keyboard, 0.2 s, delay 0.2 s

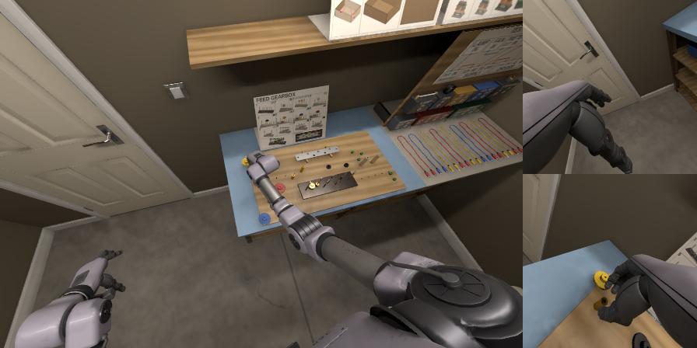R -43 810 479, -5 100 8, -49 -9 87, 32, tips 15 24 125, 23 71 125, 5 71 125, -13 71 122, -33 72 110. L -476 665 -11, 0 100 0, 49 0 -87, 96, tips 15 12 123, 26 -105 124, 5 -106 125, -16 -106 122, -40 -102 103. Base. Head -29 62. Camera 871, 0 88 47, 100 0 0

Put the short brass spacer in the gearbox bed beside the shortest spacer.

R> f4 x4 thumb -1 -3 0 index 0 1 0 little -1 0 0
